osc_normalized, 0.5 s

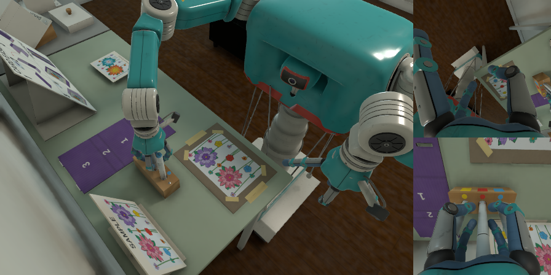R 579 -124 100, 1 0 -100, 71 70 1, 34, tips 0 -24 123, 23 0 123, 0 23 123, -24 0 123. L 411 262 241, -1 0 -100, 99 17 -1, 33, tips 0 23 124, 96 0 108, 0 -23 123, -97 0 108. Base. Camera 766 254 740, -43 -41 -80, -72 70 3

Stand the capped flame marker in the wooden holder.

[-0.046, -0.031, 0.587, 0.000, 0.000, 0.000, 0.30, 0.000, 0.000, 0.000, 0.000, 0.000, 0.000, 0.000, 0.000, 0.000, 0.000, 0.000, 0.000, 0.000, 0.000, 0.000, 0.000, 0.000, 0.000, 0.49, 0.000, 0.000, 0.000, 0.000, 0.000, 0.000, 0.000, 0.000, 0.000, 0.000, 0.000, 0.000, 0.000, 0.000, 0.000]
